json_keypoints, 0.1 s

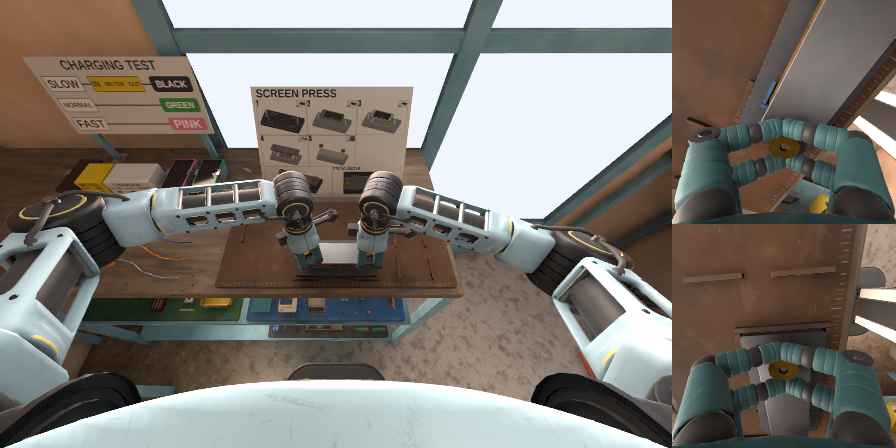R 406 -79 41, 0 0 -100, -100 6 0, 0, tips 19 -6 109, 19 3 108, -19 6 108, -19 -3 108. L 406 78 39, 0 1 -100, -88 -47 0, 0, tips 19 3 108, 19 -6 108, -19 -4 108, -19 6 109. Base. Head 0 56. Camera 125 -1 594, 56 0 -83, 0 -100 0
{"right": {"points": [405.8, -79.1, 160.6, 415.7, -79.2, 40.6, 395.7, -77.9, 40.6], "thumb": [18.6, -5.9, 108.8], "index": [18.6, 2.5, 107.7], "middle": [-18.6, 5.6, 108.1], "ring": [-18.6, -3.1, 107.6]}, "left": {"points": [406.8, 77.1, 158.6, 397.6, 73.2, 38.6, 415.3, 82.5, 38.6], "thumb": [18.6, 3.4, 107.9], "index": [18.6, -5.8, 107.8], "middle": [-18.6, -4.1, 107.9], "ring": [-18.6, 6.5, 108.8]}, "base": [0.0, 0.0, 0.000], "head": [0.000, 0.977]}

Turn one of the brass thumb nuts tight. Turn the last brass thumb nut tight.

{"right": {"points": [406.0, -79.1, 160.8, 414.8, -74.9, 40.8, 396.3, -82.4, 40.9], "thumb": [18.6, -9.9, 108.8], "index": [18.6, 7.5, 107.7], "middle": [-18.6, 9.6, 108.1], "ring": [-18.6, -8.1, 107.6]}, "left": {"points": [407.3, 78.0, 157.8, 398.3, 65.9, 37.8, 414.6, 91.2, 37.8], "thumb": [18.6, 14.4, 108.9], "index": [18.6, -13.8, 108.8], "middle": [-18.6, -14.1, 108.9], "ring": [-18.6, 14.5, 108.8]}, "base": [-0.1, 0.0, 0.000], "head": [0.001, 0.977]}
